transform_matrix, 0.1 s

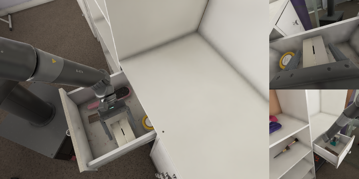R 691 5 722, 60 -60 -53, -71 -71 0, 94. Camera 815 -102 1336, -20 43 -88, 94 34 -5
matrix: 0.371 -0.705 0.604 0.691 -0.374 -0.709 -0.598 0.005 0.850 -0.004 -0.526 0.722; gripper: 0.094

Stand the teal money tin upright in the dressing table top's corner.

matrix: 0.372 -0.704 0.606 0.691 -0.374 -0.711 -0.596 0.005 0.850 -0.005 -0.527 0.709
